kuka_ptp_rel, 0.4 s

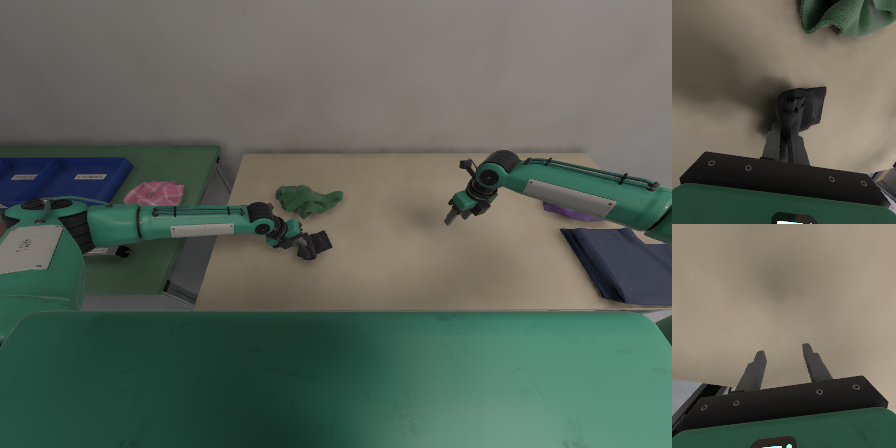R joints 74 66 -95 106 78 -73 22, 522 -382 960, 0 1 -100, 35 -94 0, 54. L joints 63 45 -103 106 67 -41 79, 488 122 846, 9 -43 -90, 20 -88 43, 11. Torso joints 771. Base. Head 0 57. Camera 125 -1 1548, 54 0 -84, 0 -100 0

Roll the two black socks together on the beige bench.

R: PTP_REL {A1 0.06, A2 0.04, A3 0.03, A4 0.06, A5 0.04, A6 -0.07, A7 0.00}
L: PTP_REL {A1 5.00, A2 -5.88, A3 -2.06, A4 0.28, A5 -1.47, A6 -14.36, A7 8.90}
L: GRIP(5.7)
